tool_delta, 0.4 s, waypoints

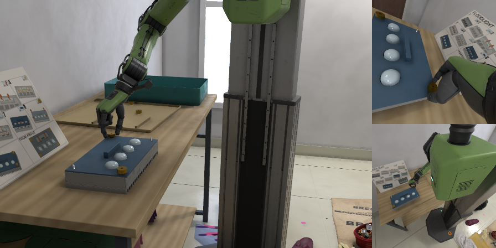R -238 394 1215, -1 100 0, -75 -1 -66, 17, tips 13 26 125, 15 70 126, 7 45 69, -10 42 62. Base. Camera 461, 0 28 96, 100 -2 0

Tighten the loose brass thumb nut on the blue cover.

R500500501500500500487t485509500i516491500m500500500r500500499 B500500500
